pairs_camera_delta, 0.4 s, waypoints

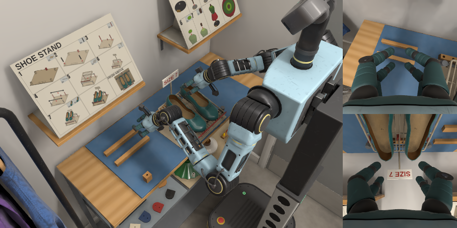R 91 -132 1411, -48 19 86, -67 56 -49, 76, tips 19 -46 131, 19 46 131, -19 45 131, -19 -46 131. L -137 53 1343, -61 22 76, 47 -67 57, 21, tips 19 18 130, 19 -19 131, -19 -18 131, -19 19 131. Base. Camera 1253, -2 -66 -75

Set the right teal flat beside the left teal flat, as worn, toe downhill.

R: position x=+9 y=-18 z=-2 rotation rx=-0.1 ry=+0.7 rz=+0.6 grip=-1 thumb thumb_x=+0 thumb_y=+0 thumb_z=+0 index index_x=+0 index_y=+0 index_z=+0 middle middle_x=+0 middle_y=+1 middle_z=+0 ring ring_x=+0 ring_y=+0 ring_z=+0 | L: position x=+0 y=+0 z=+0 grip=+1 middle middle_x=+0 middle_y=+0 middle_z=+0 ring ring_x=+0 ring_y=+0 ring_z=+0 | base forward=+0 left=+0 turn_left=+0.0
